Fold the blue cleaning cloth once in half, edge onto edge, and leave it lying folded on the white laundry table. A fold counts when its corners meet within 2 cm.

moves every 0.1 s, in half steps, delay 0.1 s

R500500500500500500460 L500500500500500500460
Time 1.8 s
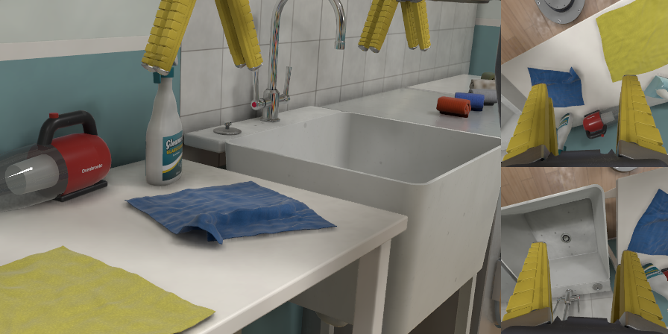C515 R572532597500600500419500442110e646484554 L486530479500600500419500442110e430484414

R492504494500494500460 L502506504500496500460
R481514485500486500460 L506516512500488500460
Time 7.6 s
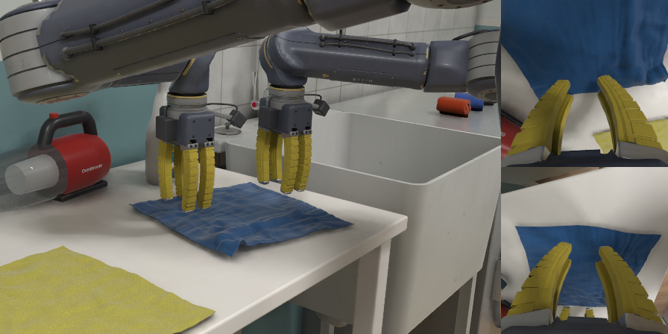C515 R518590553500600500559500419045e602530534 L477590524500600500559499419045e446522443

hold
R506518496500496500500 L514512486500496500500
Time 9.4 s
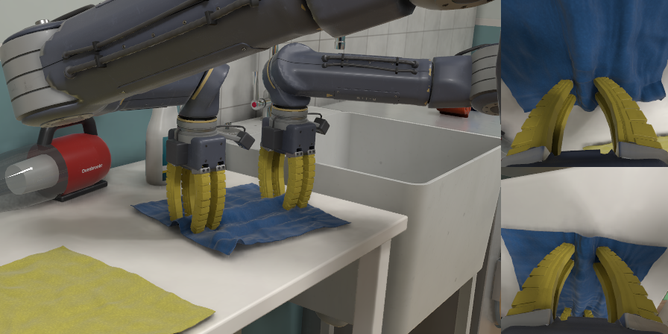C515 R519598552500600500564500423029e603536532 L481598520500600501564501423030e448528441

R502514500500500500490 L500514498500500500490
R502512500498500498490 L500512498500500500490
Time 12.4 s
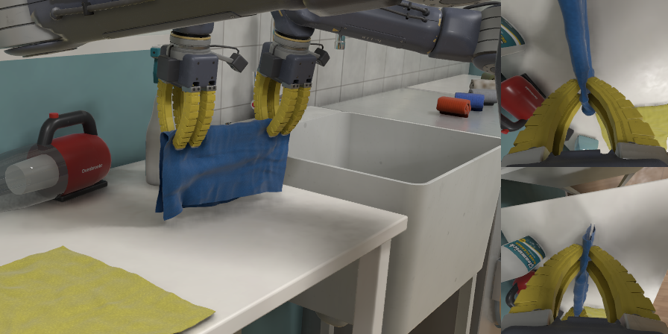C515 R513567560487598516563521425003e606520540 L474566528493599508564510424003e443510445

hold
hold
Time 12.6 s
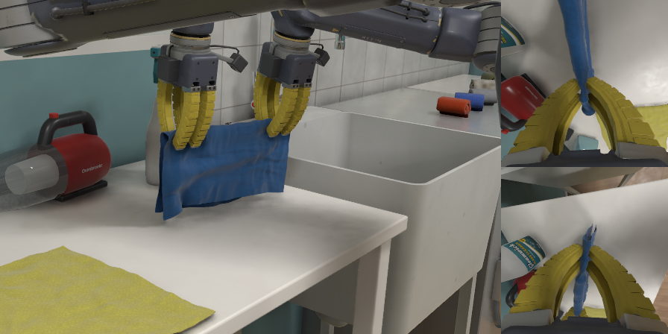C515 R513567560487598516563521425003e606520540 L474566528493599508564510424003e443510445

hold
hold
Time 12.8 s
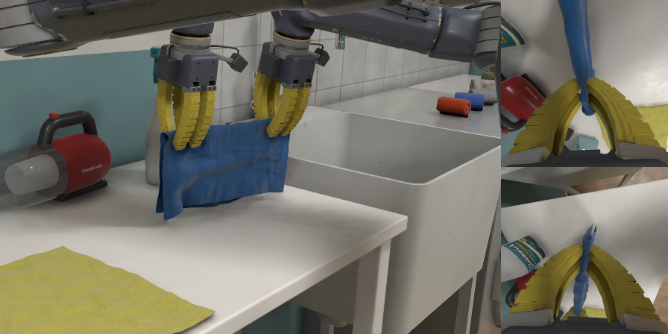C515 R513567560487598516563521425003e606520540 L474566528493599508564510424003e443510445

R510510488504500502500 L510512488502500500500
R521524475506500506500 L521526475504500502500
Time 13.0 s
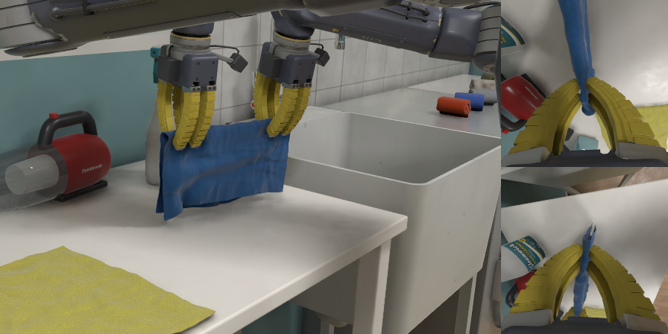C515 R513567560487598516563521425003e606520540 L474566528493599508564510424003e443510445

R531544461510500508500 L531544461506500504500
R538560453514500510500 L538560453506500506500
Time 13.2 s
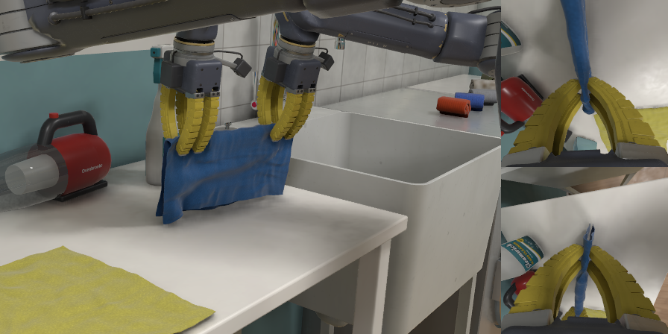C515 R515569558485597518562524425003e609523541 L477569525492599509564512424003e443512443

R542568449514500510500e562572488 L542568449506500506500
R542566451514500510500e561572482 L542566449506500506500
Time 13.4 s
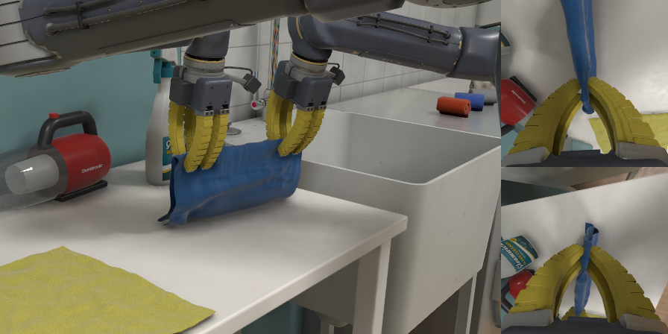C515 R519575553481595523561530427003e616530540 L481575520490599512563515424003e442516439

R542564449514500512500 L542566447508500504500e499530474
R542560447514500512500 L542562447508500504500e501524478
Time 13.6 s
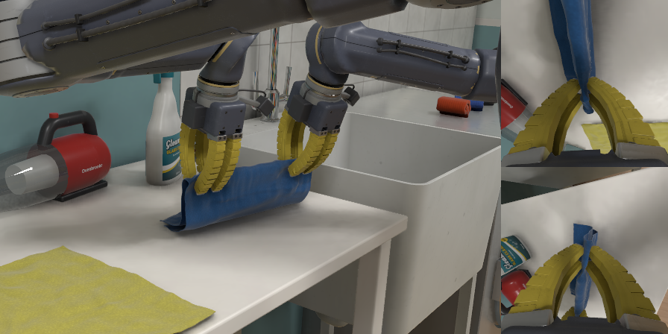C515 R524582547477593528559537428003e623538538 L485583515488598514563519425003e443521436

R540550451512500508500 L540550453506500504500e502520486
R533538459510500506500 L535538459504500504500e500508496
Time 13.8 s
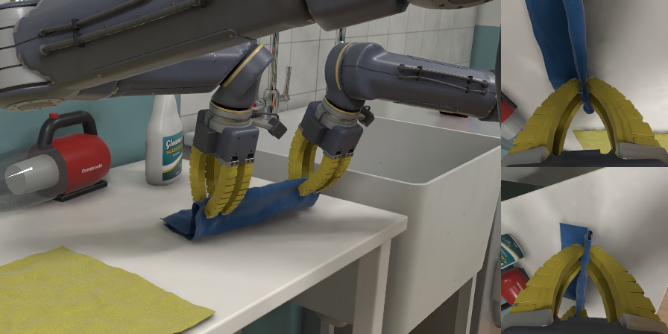C515 R528589542472590533557543431003e629545536 L490590509486598517563522425003e442523434

R527524469506500506500 L527524467
R519514477504500504500 L521514477502502502500
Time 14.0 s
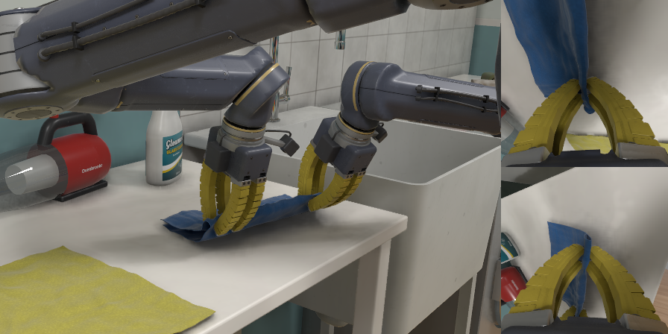C515 R532593537470588537556548432003e634549534 L494594505484597519562525426003e443525433

R510508488 L510508486
L502502496500500500500
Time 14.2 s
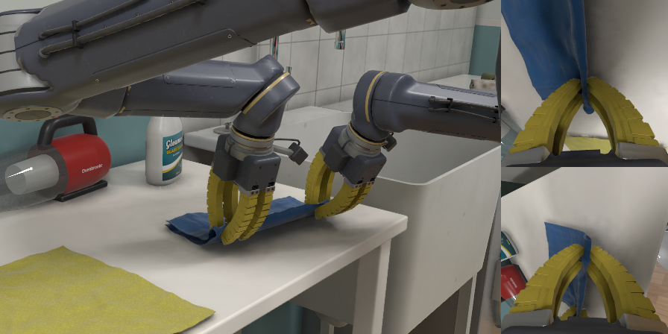C515 R534595534468587538555550433003e636552533 L496596502483597520562526426003e443525433

R500500500
hold
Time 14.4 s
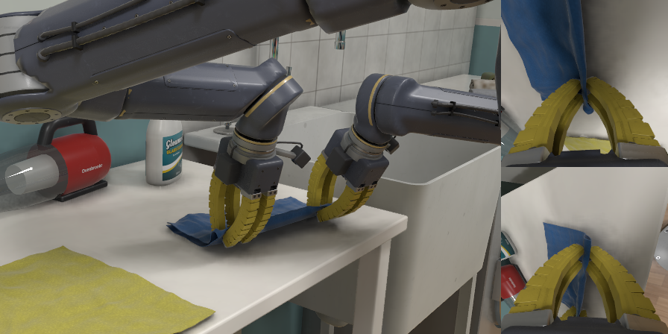C515 R535595534468587539555550433003e637552532 L497596501483597520562526426003e443526433

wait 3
R500500500500498500519 L500500500500500500519
hold
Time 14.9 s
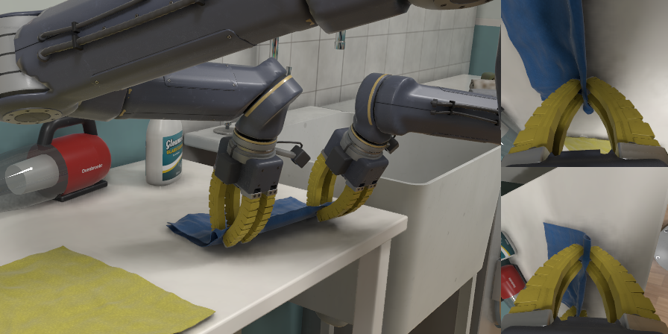C515 R535595534468587538555550433003e637552532 L497596501483597520562526426003e443526433

hold
hold
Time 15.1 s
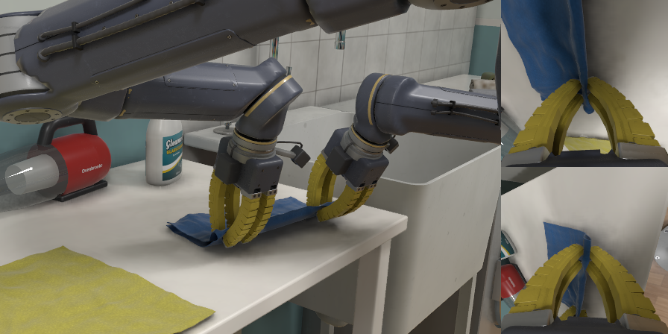C515 R535595534468587538556550434005e637552533 L497596501483597520562526426009e443526433

hold
hold
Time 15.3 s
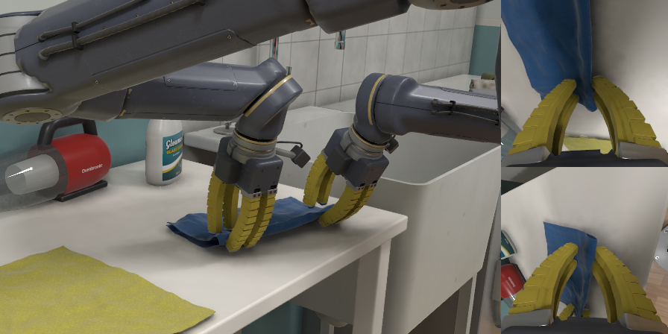C515 R535595534468587538556550434023e637552533 L497596501483597520562526426023e443526433

R504498494 L504498496
R512494486 L508494488
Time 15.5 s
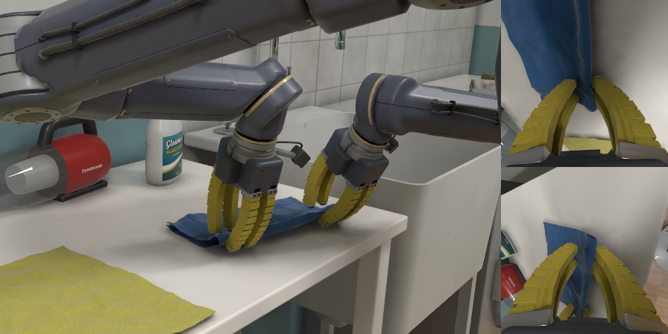C515 R535595534468587538556550434023e637552533 L497596501483597520562526426023e443526433

R521488477500500500507 L515486482500500500507e496488504
R525478469 L519478477e494478508
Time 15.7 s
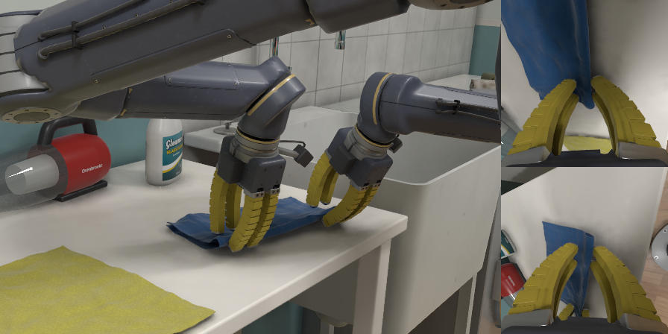C515 R537594532468587538556550434023e638552533 L498595500483597520562526426023e443525433

R525464467496502498521 L521462477498500498521e494472508
R523446473490502492500 L517444479494500496500
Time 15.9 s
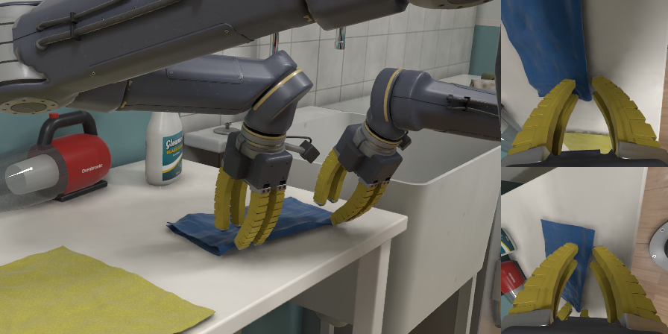C515 R540591528468587538556550433023e639552533 L500592497484597520562526426032e442523433

R517432481484500485534 L513432484492500494521
R508426488481500483500 L506428492490500492500
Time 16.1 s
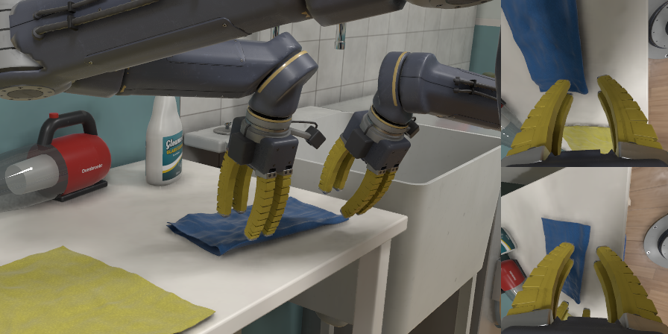C515 R542585525471589534557545431044e639549534 L502585495485597518562523425049e441520434

R502434496481500483519 L502436498490500492515
R500452500484500485500 L500454500490500494500
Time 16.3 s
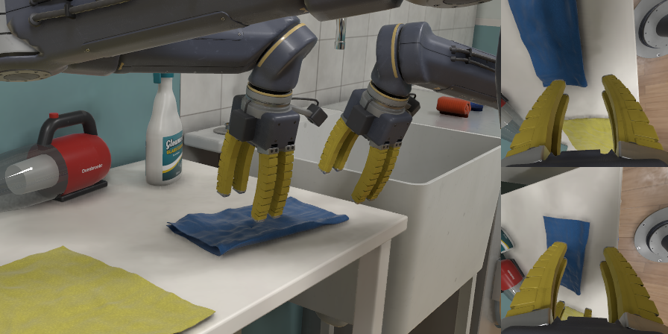C515 R543577524476593528559537428064e636542539 L502578494488598515563519424064e440515435

R500470500488500492500 L500472500
R500488500494500496500
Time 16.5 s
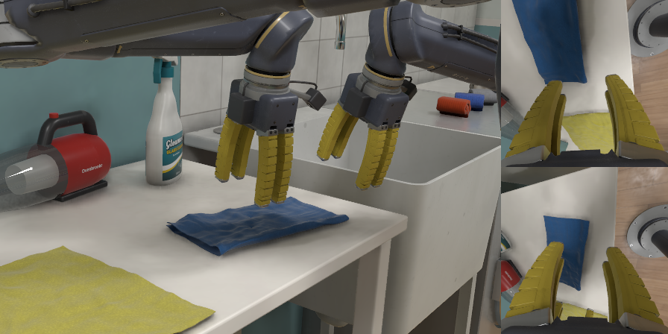C515 R543573524481595523561530427070e633535542 L502573494490599512563515424071e439512435

L500498502
hold
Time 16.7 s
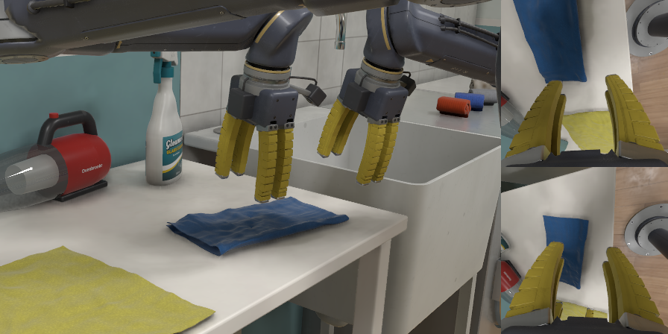C515 R543572524482596522561528426070e632532543 L502572494490599511563515424071e439511435

hold
L486500514500484498500
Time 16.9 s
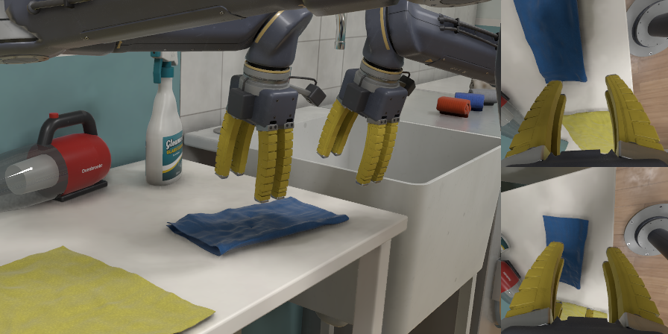C515 R543572524482596522561528426070e632532543 L502572494490599511563515424071e439511436

L467500531498468496500
L448502548498450494500
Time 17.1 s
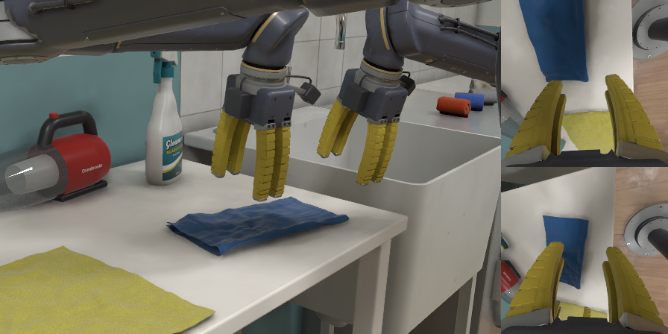C515 R543572524482596522561528426070e632532543 L500572496491599510569514429071e439511436

L436506562500436494500
L430508568500430494500
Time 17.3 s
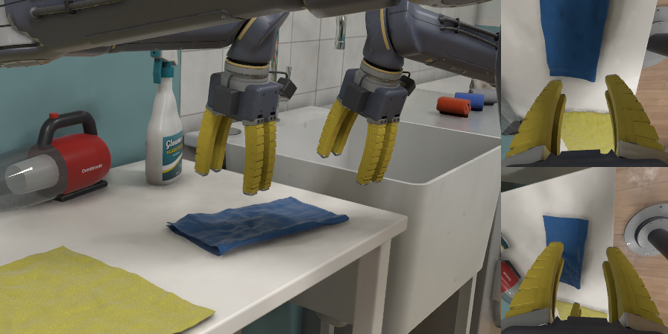C515 R543572524482596522561528426070e632532543 L494573502491599508583512445071e439512435

L432512570500430492500
L432518570500430494500
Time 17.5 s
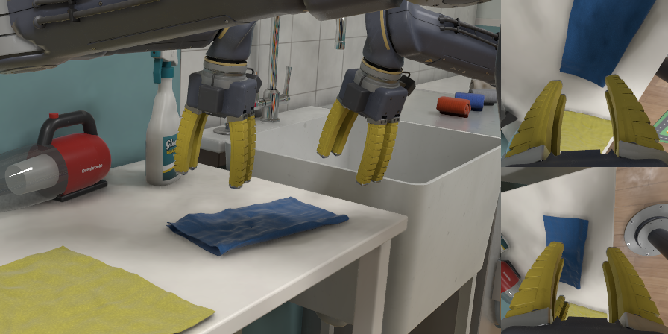C515 R543572524482596522561528426070e632532543 L487574510492600505594509468071e440514436

L434522570500430494500
L438528570500428494500
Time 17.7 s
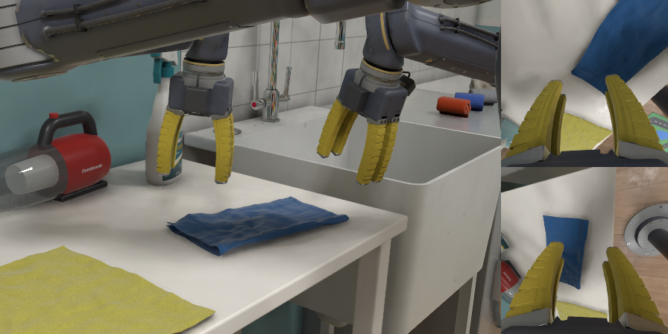C515 R543572524482596522561528426070e632532543 L479576517494600503600506494071e442516439

L442536568500430494500
L452538558500440496500
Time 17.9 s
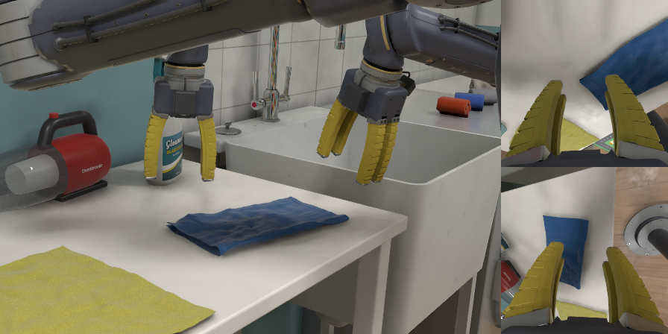C515 R543572524482596522561528426070e632532543 L472579525497600501598503521071e444519442

L462534547500450498500e523516531
L473526537502462498500e517508525
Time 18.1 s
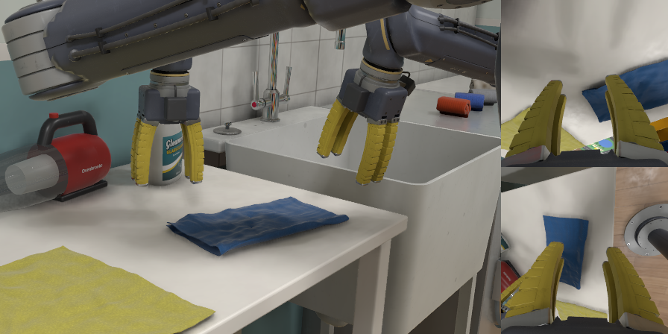C515 R543572524482596522561528426070e632532543 L468583531499600499591501541071e448522446

L481520527502474498500
L492512512502486500500
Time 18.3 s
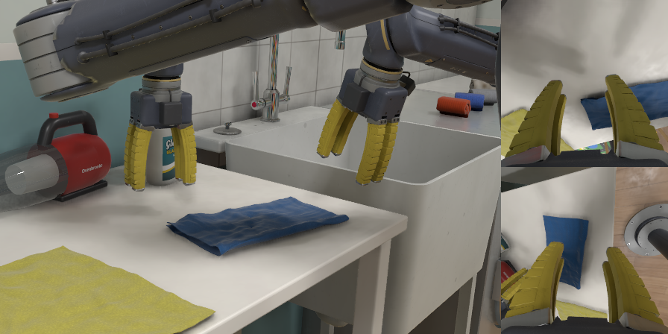C515 R543572524482596522561528426070e632532543 L465586534500600500585500553071e450522449

L498504504
hold
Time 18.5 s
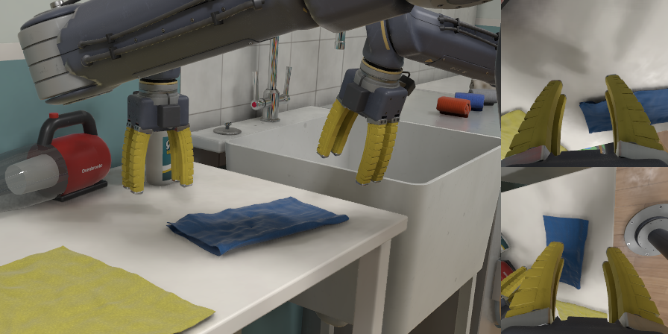C515 R543572524482596522561528426070e632532543 L464587535500600500583500556071e451523450

hold
L497458482
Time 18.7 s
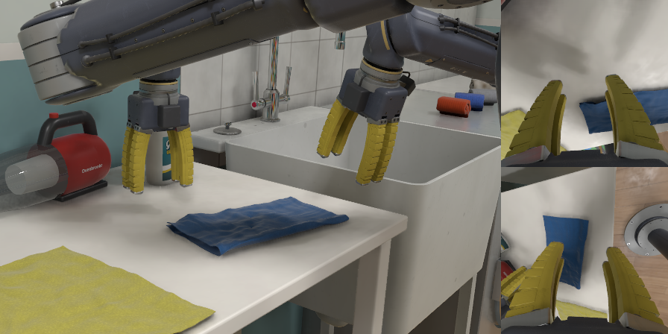C515 R543572524482596522561528426070e632532543 L464587535500600500583500556071e451523450

L493416460
R500498500 L486402443
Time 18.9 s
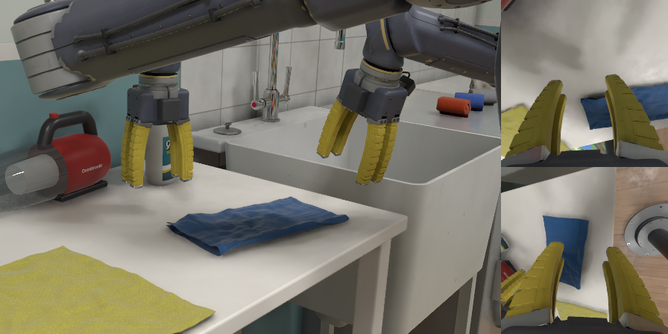C515 R543572524482596522561528426070e632532543 L464581533500600501583500556071e449522449

L486418439
L489450460
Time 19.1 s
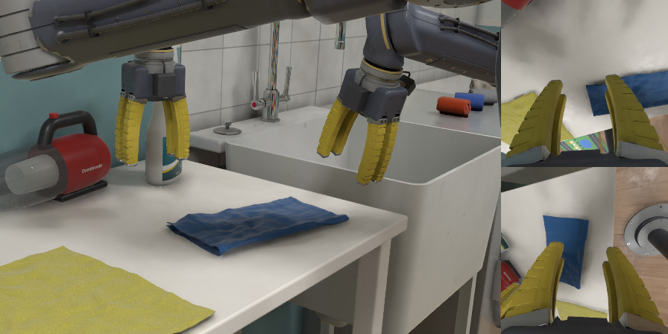C515 R543572524482596522561528426070e632532543 L462571526500600501583500556071e444516443

L497482484
hold
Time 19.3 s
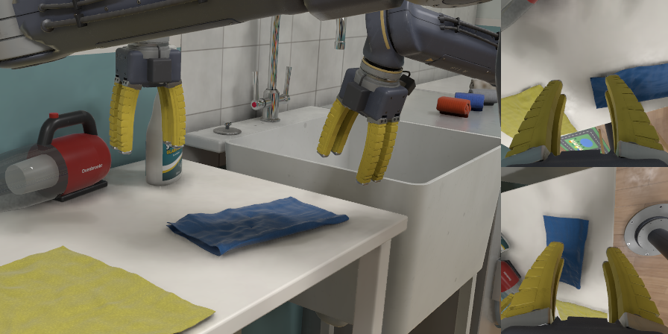C515 R543572524482596522561528426070e632532543 L461567523500600501583500556071e441512439

hold
hold
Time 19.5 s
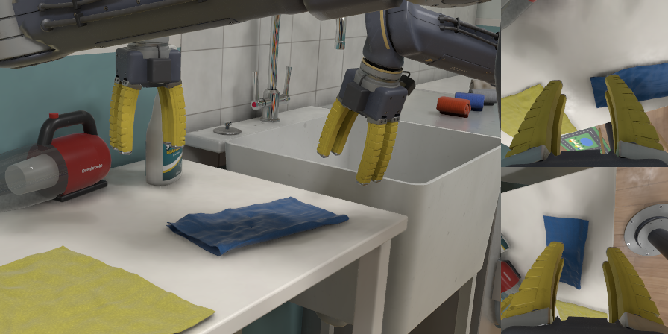C515 R543572524482596522561528426070e632532543 L461567523500600501583500556071e441512439

hold
hold
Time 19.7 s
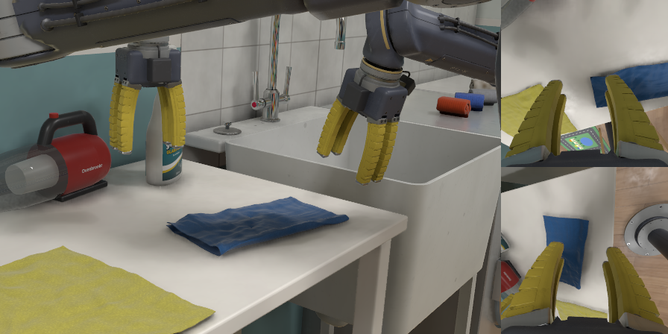C515 R543572524482596522561528426070e632532543 L461567523500600500583500556071e441512439

hold
hold
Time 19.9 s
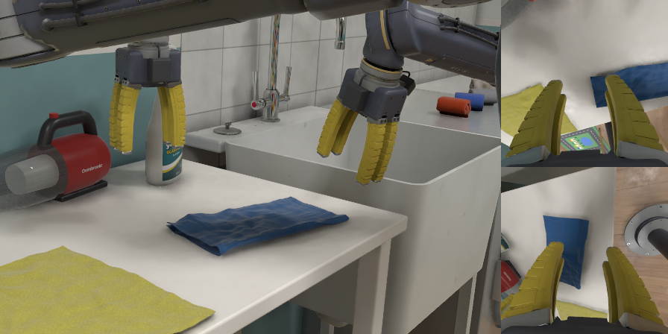C515 R543572524482596522561528426070e632532543 L461567523500600500583500556071e441512439

hold
hold
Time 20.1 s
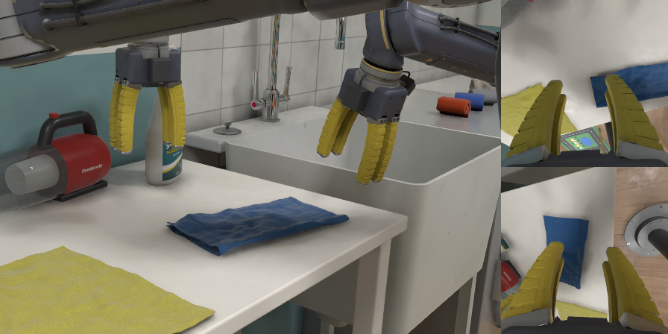C515 R543572524482596522561528426070e632532543 L461567523500600500583500556071e441512439

done
